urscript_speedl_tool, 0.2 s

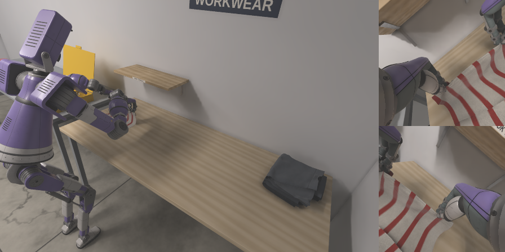R -391 738 1347, 7 99 14, 45 -15 88, 0, tips 14 40 125, 21 48 125, 5 49 125, -13 47 122. L -550 740 1458, 10 99 11, -68 15 -72, 0, tips 13 -41 125, 21 -51 126, 5 -50 125, -12 -47 122. Base. Camera 1639, 4 53 85, 100 -7 0

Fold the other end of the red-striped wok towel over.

speedl(in_tool([0.016, -0.104, -0.053, -0.13, -0.03, -0.02]), a=5) # right
rq_move(255) # right
set_thumb([0.000, 0.000, 0.000]) # right
set_index([0.000, 0.000, 0.000]) # right
set_middle([0.000, 0.000, 0.000]) # right
set_ring([0.000, 0.000, 0.000]) # right
speedl(in_tool([0.013, 0.105, -0.051, 0.12, 0.00, 0.00]), a=5) # left
rq_move(255) # left
set_thumb([0.000, 0.000, 0.000]) # left
set_index([0.000, 0.000, 0.000]) # left
set_middle([0.000, 0.000, 0.000]) # left
set_ring([0.000, 0.000, 0.000]) # left
set_base([0.000, 0.000, 0.00])
